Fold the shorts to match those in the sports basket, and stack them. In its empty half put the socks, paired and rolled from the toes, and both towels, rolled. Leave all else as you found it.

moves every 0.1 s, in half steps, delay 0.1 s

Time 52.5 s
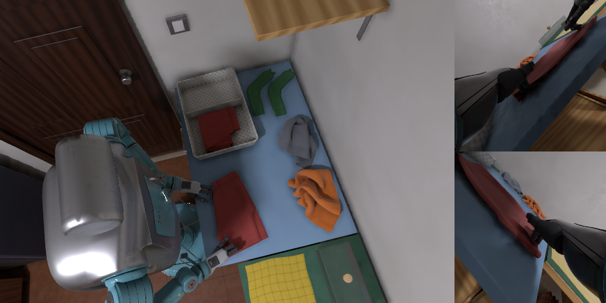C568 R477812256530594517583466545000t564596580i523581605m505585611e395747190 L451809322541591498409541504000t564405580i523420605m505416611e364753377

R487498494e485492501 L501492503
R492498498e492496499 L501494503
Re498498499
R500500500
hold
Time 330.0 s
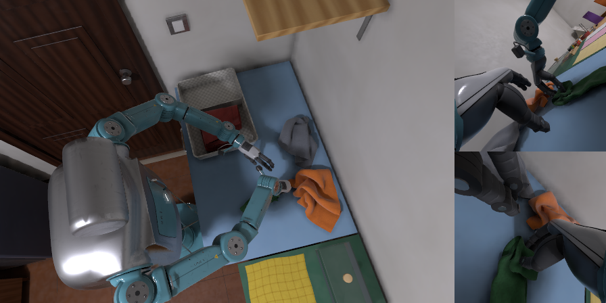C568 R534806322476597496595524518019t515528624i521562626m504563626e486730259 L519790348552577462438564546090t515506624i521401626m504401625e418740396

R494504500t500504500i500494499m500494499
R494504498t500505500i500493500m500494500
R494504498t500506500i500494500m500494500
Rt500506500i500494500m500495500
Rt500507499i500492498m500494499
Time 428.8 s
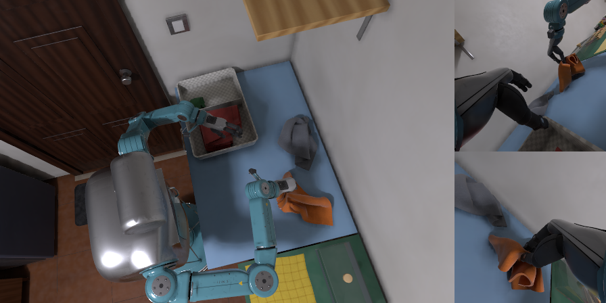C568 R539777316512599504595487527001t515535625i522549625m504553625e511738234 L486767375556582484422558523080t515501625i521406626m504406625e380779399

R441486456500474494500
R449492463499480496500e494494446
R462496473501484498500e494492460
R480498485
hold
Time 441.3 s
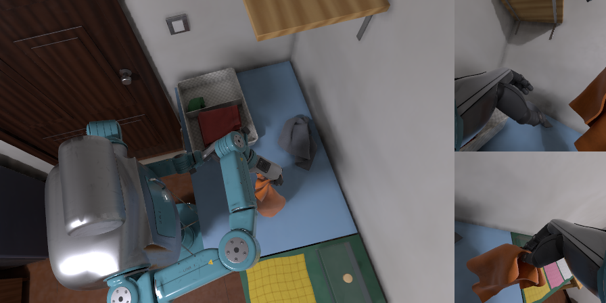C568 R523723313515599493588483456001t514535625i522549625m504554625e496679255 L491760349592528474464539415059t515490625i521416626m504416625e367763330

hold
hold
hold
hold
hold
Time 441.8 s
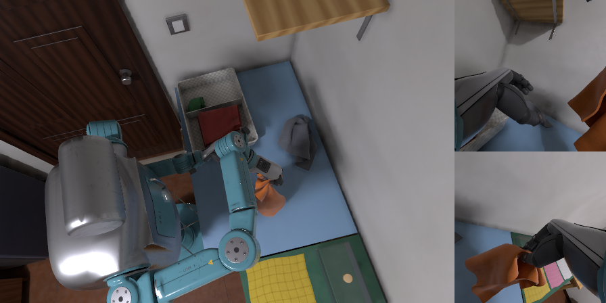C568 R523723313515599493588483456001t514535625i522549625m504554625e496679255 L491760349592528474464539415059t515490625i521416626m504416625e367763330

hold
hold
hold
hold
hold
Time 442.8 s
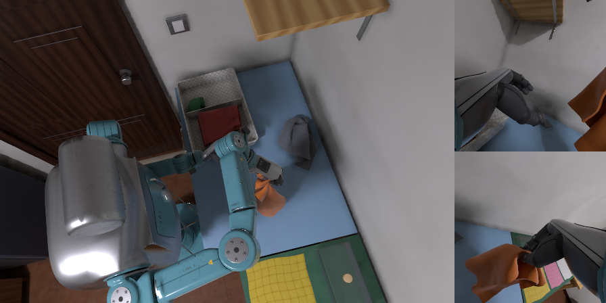C568 R523723313515599493588483456001t514535625i522549625m504554625e496679255 L491760349592528474464539415059t515490625i521416626m504416625e367763330

hold
hold
hold
hold
hold
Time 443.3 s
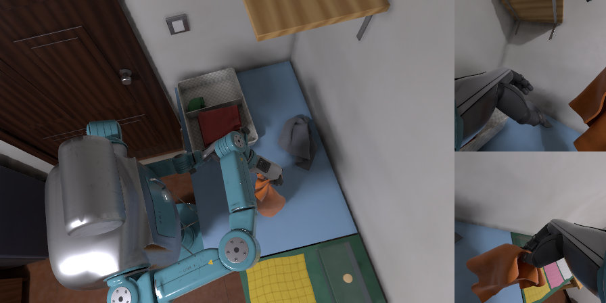C568 R523723313515599493588483456001t514535625i522549625m504554625e496679255 L491760349592528474464539415059t515490625i521416626m504416625e367763330

hold
hold
Le499500510
Le497502528
Le497504543
Le496504553
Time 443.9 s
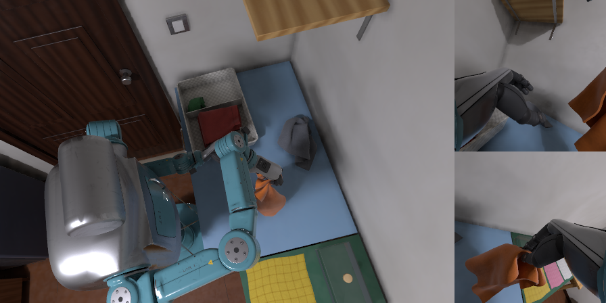C568 R523723313515599493588483456001t514535625i522549625m504554625e496679255 L491760349592528474464539415059t515490625i521416626m504416625e367763332

Le499504563
Le502502572
R499498502500504500500 L503500499e506500561
R499498504500508500500e494488513 L506498496499500497500e510500535
R498498506500516500500e487480521 L509500490499502496500e513502513
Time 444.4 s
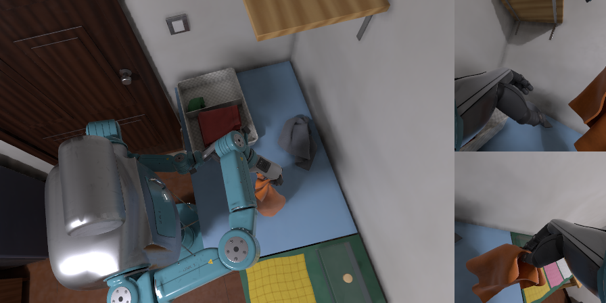C568 R522723313515599492587483454001t514535625i522549625m504554625e496679255 L491760349592528474464539415059t515490625i521416626m504416625e367764348

R498496508500522500500e482478530 L514498488498502493500e515504505
R497494510500524500500e478478535 L517498487498504493500e518504502
R497494510500526500500e476480536 L518498485498504493500e518504502
R497494510500526500500e475482538 L518498485498504493500e520504504
R499494510500526500500m501490495e473484540 L516498484498502493500e521504507
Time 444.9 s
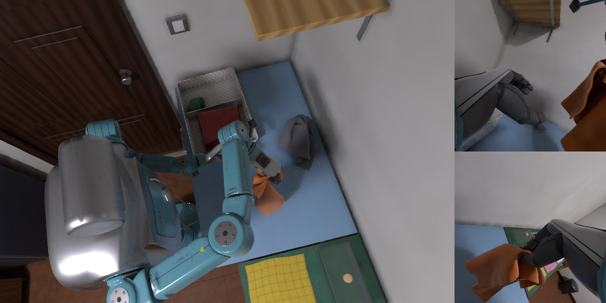C568 R522722315513599490576483437001t513535625i522549625m504554626e491674263 L495759345593522471465540415059t515490625i521416626m504416625e371765350

R499496510500526500500e473488540 L516496484498502493500e522504509
R497496510500526500500e471492539 L518498485498504493500e522504511
R497494510500526500500e468494540 L518498485499504491500e522502509
R499494510500526500500e465496543 L517498487499504491500
R498496508500522500500e469498538 L514496488
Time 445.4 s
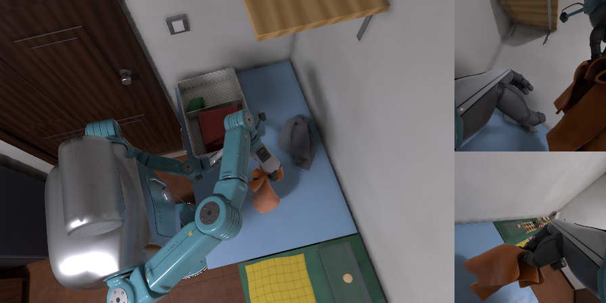C568 R521720318510599486557483420001t513535624i522549625m505554626e482671276 L500758341594514468465541416059t515490625i521416626m504416625e377766352

R498496508500516500500e474504529 L512498489499502496500e517502507
R499496504500510500500e483504520 Le513500513
hold
R500500500
L501500498
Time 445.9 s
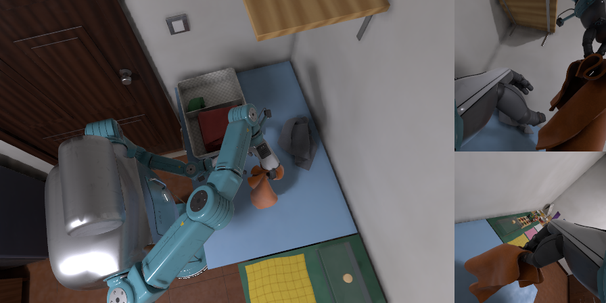C568 R521720319508599485550483415001t513535624i522548625m505554626e478671280 L502758339594512468465541416059t515490625i521416626m504416625e380766353

hold
hold
hold
hold
hold
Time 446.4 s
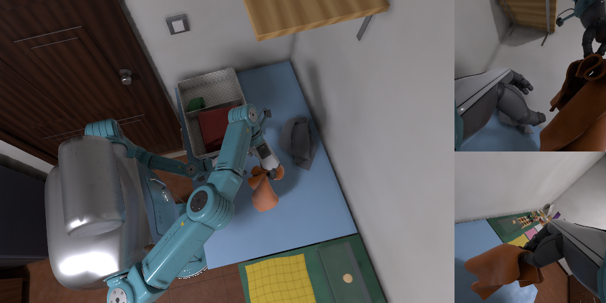C568 R521720319509599485550483415001t513535624i522548625m505554626e478671280 L502758339594512467465542416059t515490625i521416626m504416625e380766353

hold
hold
hold
hold
hold
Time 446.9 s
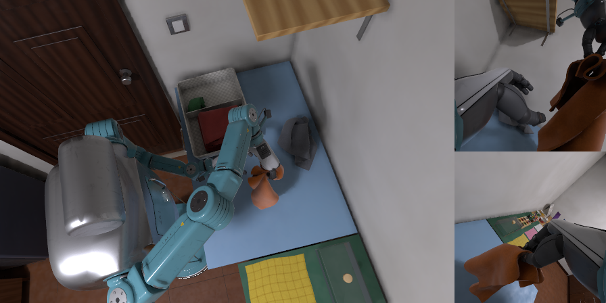C568 R521720319509599485550483415001t513535624i522548625m505554626e478671280 L502758339594512467465541416059t515490625i521416626m504416625e380766353

hold
hold
hold
hold
L505496491496496499500t500498500i500503500m500503500
L510494482494492500500t500492500i500508500m500505500e516504482
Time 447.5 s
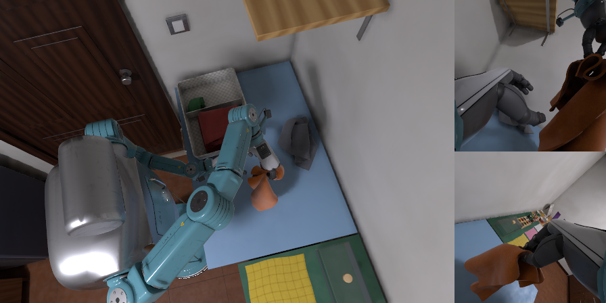C568 R521720319509599485550483415001t513535624i522548625m505554626e478671280 L502758339594512468466541416059t515490625i521416626m504416625e380766352

L517492472491488501500t500491500i500505500m500505500e530506478
L523490467489486501500t500496500i500505500m500505500e540506473
L527490469487484500500t500496500i500504500m500505500e545504470
L527492475487484500500t500499500i500502500m500501500e547500473
L526494483487486500500t500490498i500506499m500502499e543498478
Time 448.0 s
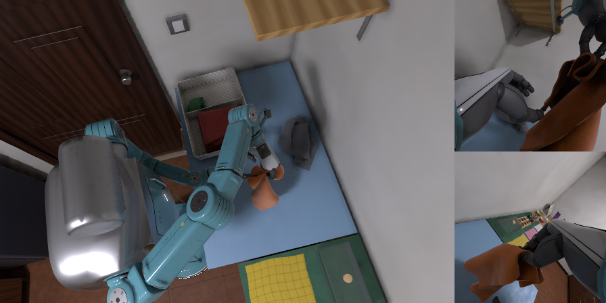C568 R521720319509599485550483415001t513535624i522548625m505554626e478671280 L507755333597510477475534409045t515483625i521424626m504423625e388767347

L526494491490488499500t500498499i500502499m500501500e538498481
L528496498t500493499i500506499m500504500e533498488
L532498504t500504501i500498501m500501501e531498495
L536498507i500498501e532496498
L537498508e534494500
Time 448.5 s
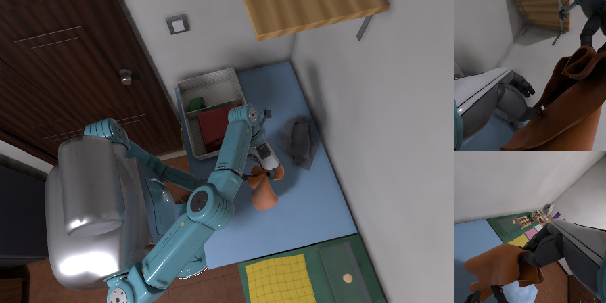C568 R521720319509599485550483415001t513535624i522548625m505554626e478671280 L514754331599508485483528406034t515477624i521429625m504426625e398767343

L531500508
L523500507
L513498504
hold
L500500500
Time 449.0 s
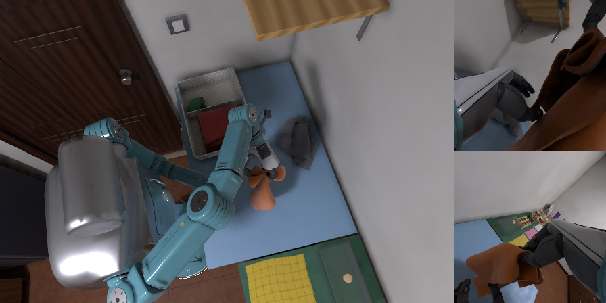C568 R521720319509599485550483415001t513535624i522548625m505554626e478671280 L522754333598508484483528406040t515481625i521426626m504425626e404766343

hold
hold
hold
hold
hold
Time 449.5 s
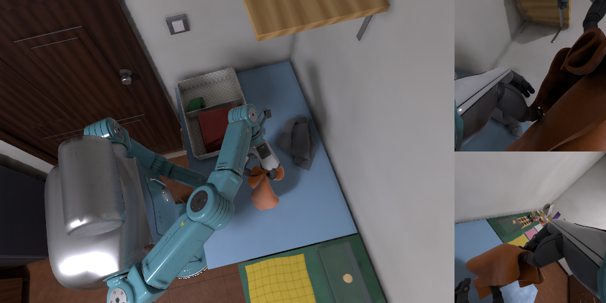C568 R521720319509599485550483415001t513535624i522548625m505554626e478671280 L522754333598508484483528406040t515481625i521426626m504425626e404766343

hold
hold
hold
hold
hold
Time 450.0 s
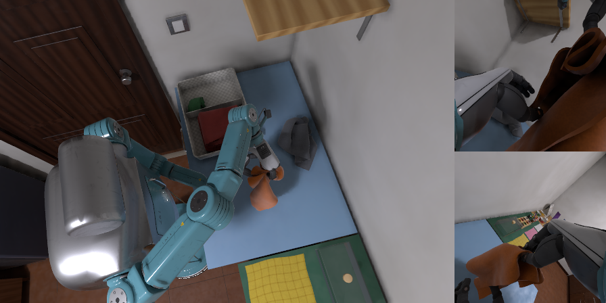C568 R521720319509599485550483415001t513535624i522548625m505554626e478671280 L522754333598508484483528406040t515481625i521426626m504425626e404766343

hold
hold
hold
hold
hold
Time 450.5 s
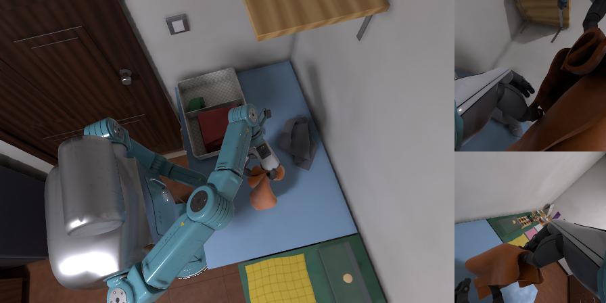C568 R521720319509599485550483415001t513535624i522548625m505554626e478671280 L522754333598508484483528406040t515481625i521426626m504425626e404766343

hold
hold
hold
hold
hold
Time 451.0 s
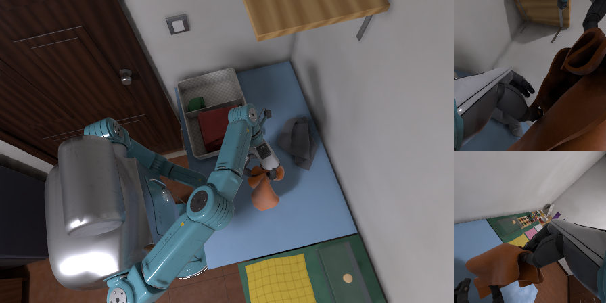C568 R521720319509599485550483415001t513535624i522548625m505554626e478671280 L522754333598508484483528406040t515481625i521426626m504425626e404766343

hold
hold
hold
hold
hold
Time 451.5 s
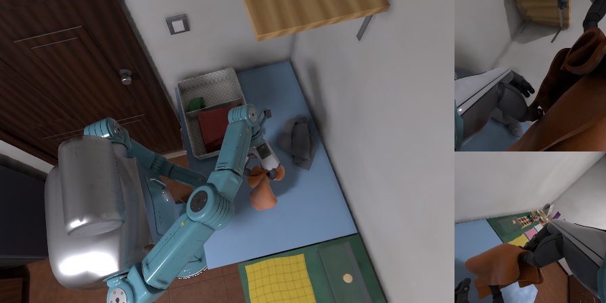C568 R521720319509599485550483415001t513535624i522548625m505554626e478671280 L522754333598508484483528406040t515481625i521426626m504425626e404766343

hold
hold
hold
hold
hold
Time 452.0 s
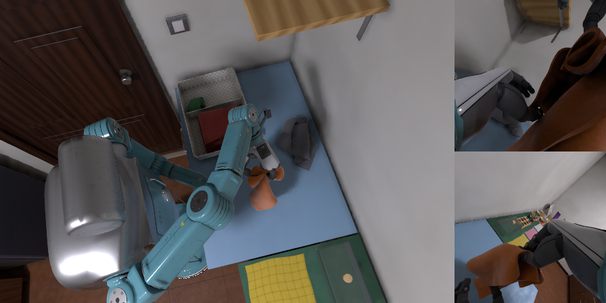C568 R521720319509599485550483415001t513535624i522548625m505554626e478671280 L522754333598508484483528406040t515481625i521426626m504425626e404766343

hold
hold
hold
hold
hold
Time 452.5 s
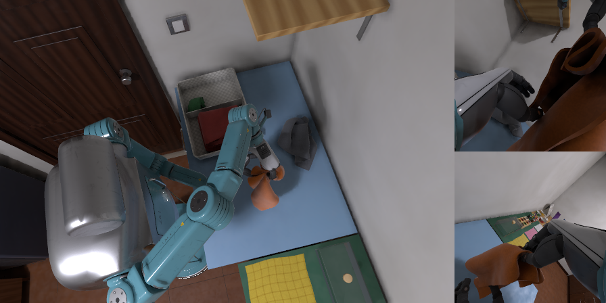C568 R521720319509599485550483415001t513535624i522548625m505554626e478671280 L522754333598508484483528406040t515481625i521426626m504425626e404766343

L501500498t500494500i500506500m500506500
hold
L499500496t500494500i500506500m500506500
L499500496t500495500i500507500m500506500
L499500496t500495500i500506500m500506500
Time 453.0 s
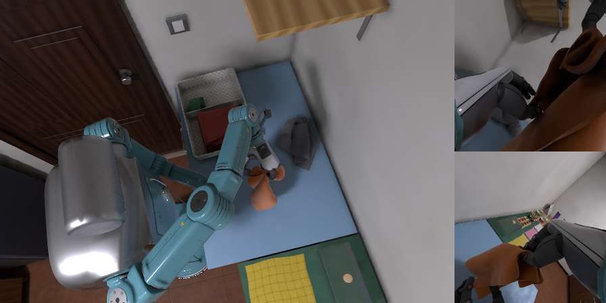C568 R521720319509599485550483415001t513535624i522548625m505554626e478671280 L522754332598508484483528406028t516475625i521432626m504432626e404766343

Lt500495500i500507500m500506500
L501500496t500495500i500507500m500506500
Lt499495500i500507500m500506500
L501500498t499495500i500507500m500506500
Lt500494499i500507499m500506499
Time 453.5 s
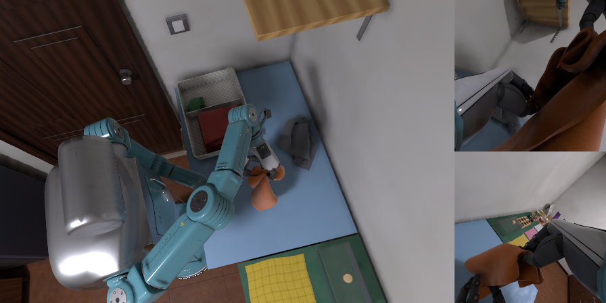C568 R521720319509599485550483415001t513535624i522548625m505554626e478671280 L522754332598508484483528406009t515467625i521444626m504442626e405766342

Lt500494499i500507499m500506499
Lt500495500i500507499m500506500
Lt500495500
Lt500493500m500505500
Lt500495499m500502499
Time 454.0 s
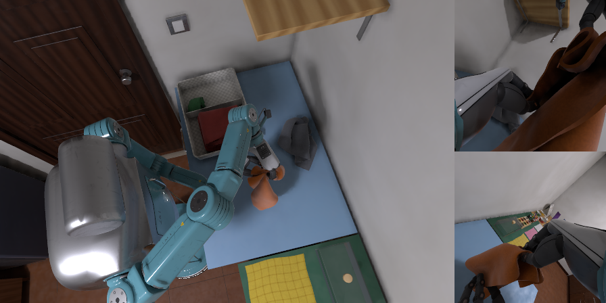C568 R521720319509599485550483415001t513535624i522548625m505554626e478671280 L522754332598508484483528406002t515465626i521449626m504447626e405766342

Lt501484495i499510496m500506497
Lt502474490i498517493m500509495
Lt503468486i497520490m501512494
hold
Li498520490
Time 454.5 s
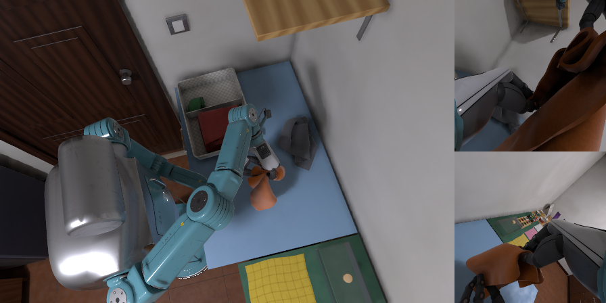C568 R521720319509599485550483415001t513535624i522548625m505554626e478671280 L522754332598508484483528406000t515464625i521450626m505449626e405766342

hold
hold
hold
hold
hold
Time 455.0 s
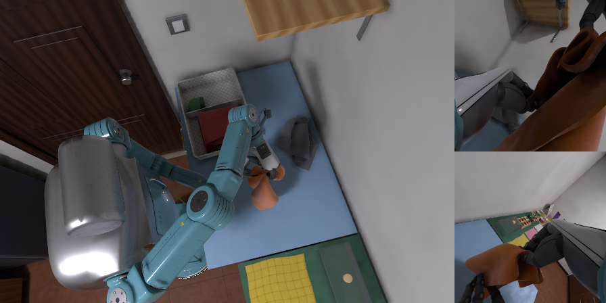C568 R521720319509599485550483415001t513535624i522548625m505554626e478671280 L522754332598508484483528406000t516464625i522450626m506449626e405766342

hold
hold
R501502496500496500500 L497494501504502501500
R503506490499488497500 L497488503511506504500
R504508487499480497500e529490463 L497482503517512506500
R504512482497476497500e534496452 L494478504523516507500
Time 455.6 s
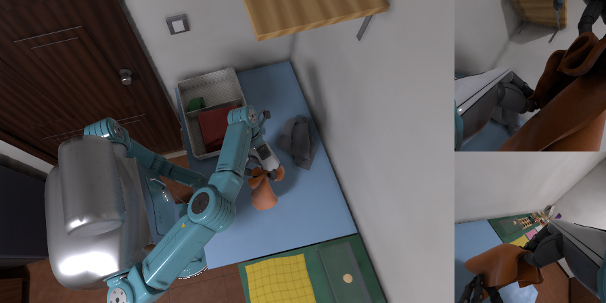C568 R521720318510598485554482417001t513535624i522548625m505554626e480670278 L521753332598510483481531407000t516464625i522450626m506449626e404766344

R504514480497474497500e537500451 L494474506525516506500e496496558
R506512481497472495500e534502452 L494474506525516506500e505490571
R506512481497472497500e532508452 L496474505525516506500
R505514478497472497500e530510453 L494474504527518507500e499490550
R505514478497472497500 L494472504527518507500
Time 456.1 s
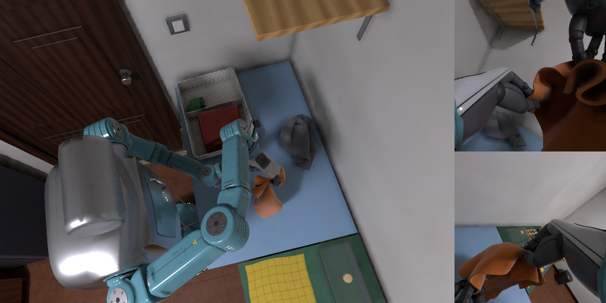C568 R523724313517598486573478435001t513535624i522549625m505554626e490671263 L520746333593522472464550421000t516464626i522450626m506449626e403764360

R504514480497472497500e515488461 L494474504525516508500
R504512480497472497500e508474463 L496474505525516508500
R506512481497472497500e507478464 L496474505525518506500
R507512479497472495500e510484457 L494472504525518506500
R507512479497472495500 L494474504527516509500
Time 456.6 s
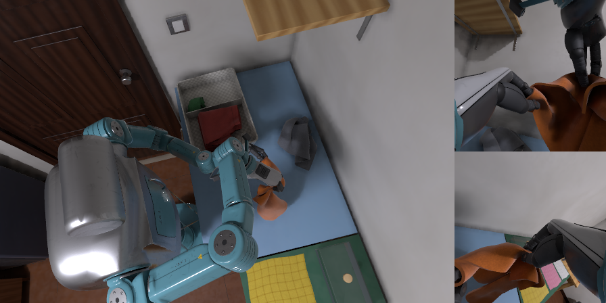C568 R525727308524596489586474457001t514535625i522549625m504553626e494667253 L518740334587535464450564441000t516464626i522450626m506449626e406757377

R505512478497472497500 L496474505527516509500
R504512480497472497500e515506454 L497474503525516506500
R505510485499478497500e513508460 L495480503520514504500
R504508489499484497500e507502473 L497484503513510504500
R502504494 L497492501508506502500
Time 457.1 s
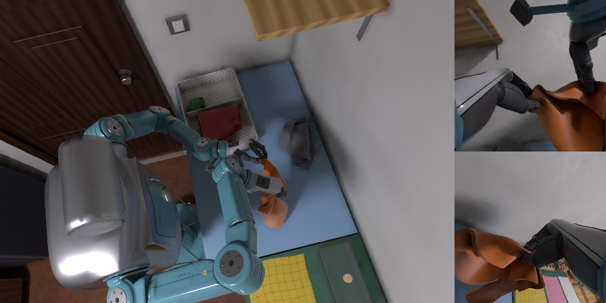C568 R526730303529595494593470478001t514535625i522549625m504553626e497667243 L517734335579548463440571463000t516464626i522450626m506449626e410746390

hold
R501500498 L500500500
hold
hold
hold
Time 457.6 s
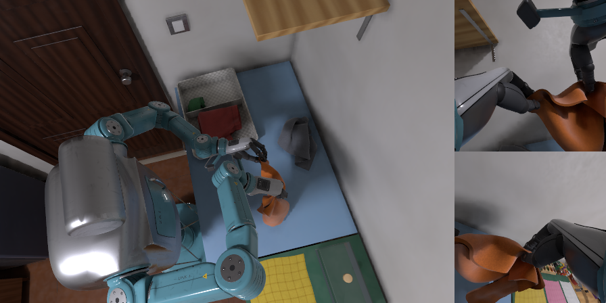C568 R527731302530595494593469480001t514535625i522549625m504553626e497667242 L516733335578549462439571465000t516464626i522450626m506449626e410746391

R500498500t503524490i497485493m500494496
R500494500t502506497i499507501m500508499
R500492500t501484500i501525501m500519500
R500492500t500476500i499529500m500522500
R500492500t500473501i498525499m500518500
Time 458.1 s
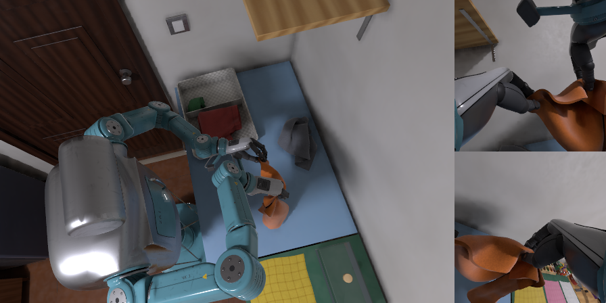C568 R527730302530595494593469480009t515535623i522557626m504561625e497666242 L516733335578549462439571465000t516464626i522450626m506449626e410746391

R500492500t500486500i499514499m500513500
R500492500
R500494500
R500494500t500501500
R499494502
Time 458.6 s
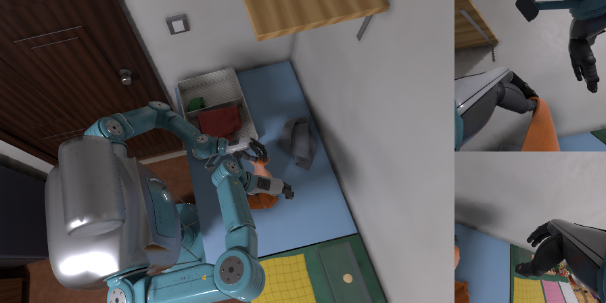C568 R527728302530595494593469480056t515511624i521582626m504582625e496665242 L516733335578549462439571465000t516464626i522450626m506449626e410746391

hold
R500498500
hold
hold
hold
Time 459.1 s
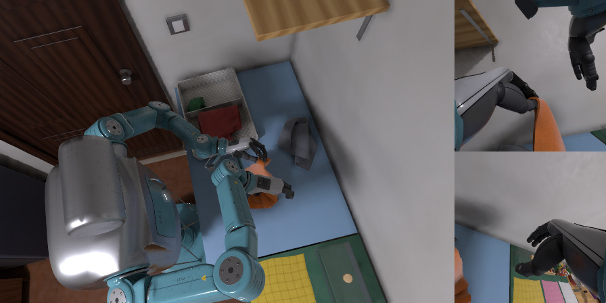C568 R527727302530595494593469480055t515512624i521582626m504582625e496665242 L516733335578549462439571465000t516464626i522450626m506449626e410746391

R498498493504498499500 L498492499506500502500
R499494485509498499500 L496484499511502504500
R498490474514498496500 L493474496519504506500
R497490470518500495500 L492468493523504505500
R497492472522500497500 L491468495525504506500
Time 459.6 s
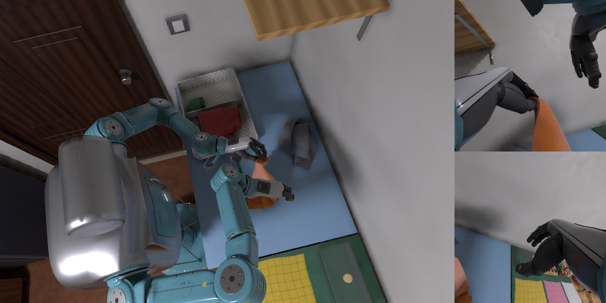C568 R526726300531595500593469479055t515512624i521582626m504582625e497664236 L516731334577554465437572472000t516464626i522450626m506449626e413742394

R495496475522498497500 L493472496523504507500
R495500477523496499500e501506446 L494474498517504506500
R496504480525496500500e499506443 L496476499513502504500
R496506480527496500500 L496474499509502505500
R495510482528496503500 L496476499509500505500
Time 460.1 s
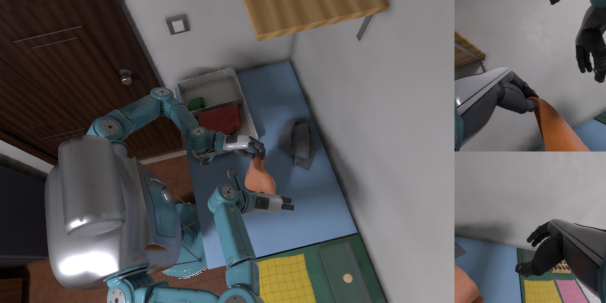C568 R525725294533592520593472475055t515512624i521582626m504582625e497666222 L514724334573563474433573487000t516464626i522450626m506449626e419732399

R495512484528496503500 L496476499510500503500
R495514484527496502500 L497478497510502503500
R495516484527494500500 L496478499509502505500
R495520484527494500500 L498480499509500505500
R495524484527496500500 L498480499510500503500e517472506
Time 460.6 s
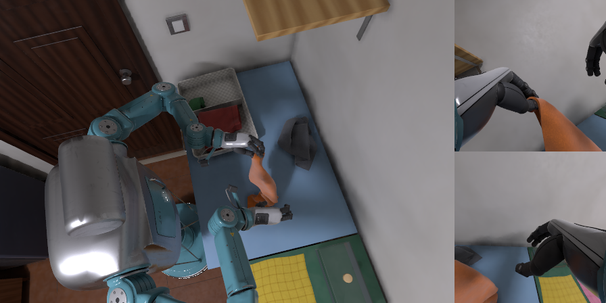C568 R524728290530583547594481473055t515512624i521582626m504582625e496675204 L513717334570568479429570494000t516464626i522450626m506449626e424725401

R496526486529496501500e488536452 L496480499510502503500
R495530488529496501500e486542451 L496480499510502503500
R494532487527494502500e483552455 L498482499509500505500
R494536487527494502500e479566453 L498484499509500505500
R495538488529496501500e475572452 L498486499511502506500
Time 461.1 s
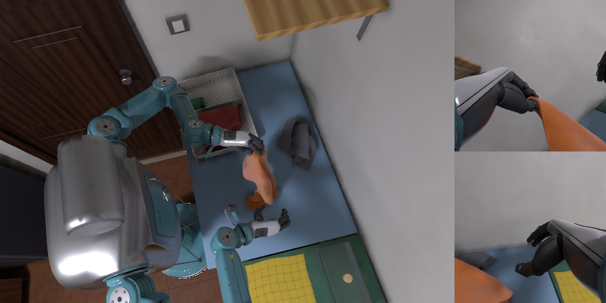C568 R522735287526570567596489473055t515512624i521582626m504582625e492688192 L512713334567572485427568500000t516464626i522450626m506449626e427719402

R495538490529496501500e472570457 L498484499510502503500
R495544490527496500500e470568463 L498486499510500503500
R494548492527496500500e470564469 L500488500510500503500
R496548492527496500500e468560475 L500490500509502505500
R496542494523496501500e473548481 L499494502507502504500
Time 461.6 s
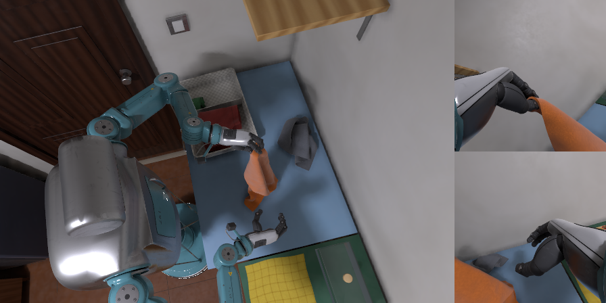C568 R521745286523553582597496475055t515512624i521582626m504582625e487702184 L512709334565575490425566506000t516464626i522450626m506449626e430714402

R497532495516496501500e480534489 L499496502506500502500
R498518499
hold
R500500500 L500498500
hold
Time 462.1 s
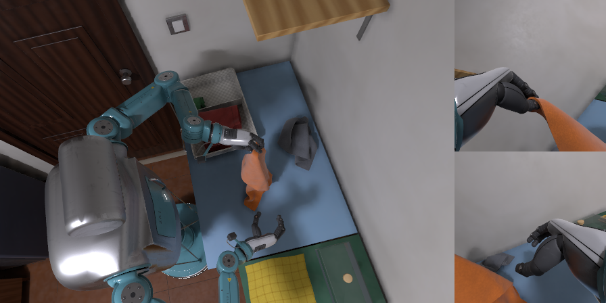C568 R520751285521542588597500477055t515512624i521582626m504582625e482710181 L512709334564577493424564509000t516464626i522450626m506449626e431712402

hold
hold
hold
hold
hold
